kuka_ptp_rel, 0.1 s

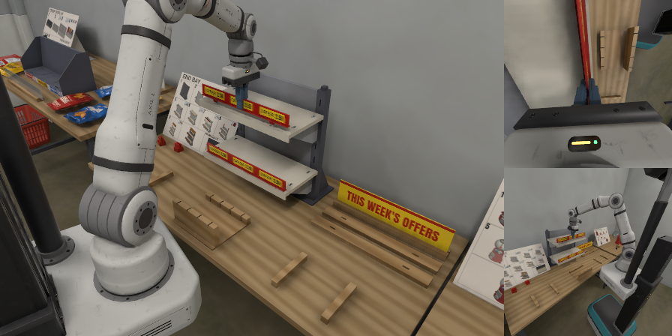R joints -33 23 92 0 65 109, 513 297 369, 0 0 -100, -97 -24 1, 3. Torso joints 515. Base. Camera -27 -592 810, 46 71 -54, 84 -54 0

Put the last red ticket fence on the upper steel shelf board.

PTP_REL {A1 0.04, A2 -0.01, A3 0.24, A4 0.11, A5 -0.46, A6 -0.09}
GRIP(0.0)
